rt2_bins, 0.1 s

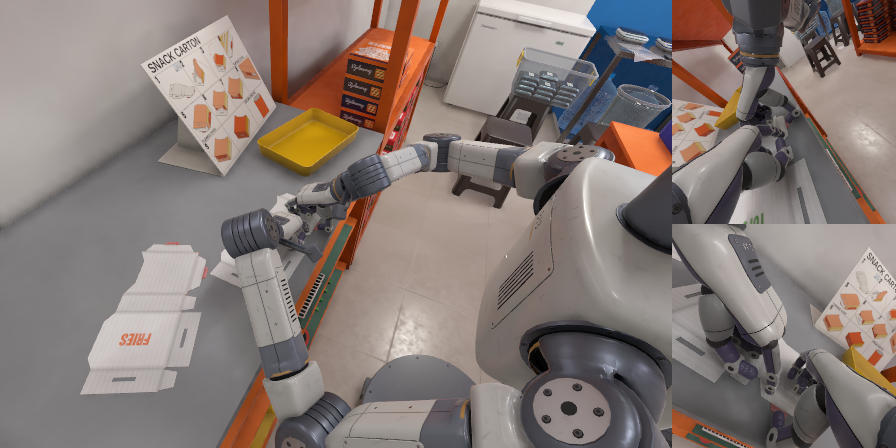R 529 -84 -2, 6 0 -100, 100 7 7, 30, tips 16 15 107, 16 78 108, 6 44 75, -10 40 66, -21 39 60. L 524 7 -1, 2 -12 -99, -16 98 -12, 0, tips 33 -78 95, 29 -113 120, 6 -41 64, -10 -37 59, -22 -37 54. Base. Camera 282 397 579, 24 -65 -72, -88 -45 11

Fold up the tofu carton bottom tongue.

0 128 128 129 128 128 128 174 128 128 128 128 128 128 128 128 128 128 128 128 128 128 128 128 128 128 128 128 128 255 128 128 128 128 128 128 128 128 128 128 128 128 128 128 128 128 128 128
